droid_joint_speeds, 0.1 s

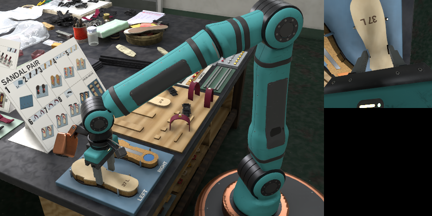R joints -42 1 116 -1 63 43, 487 376 54, 0 -1 -100, 2 100 -1, 55. Camera -10 988 805, 36 -75 -55, -90 -43 -1

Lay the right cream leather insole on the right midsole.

[0.03, -0.06, -0.08, 0.00, 0.15, -0.03, 0.42]
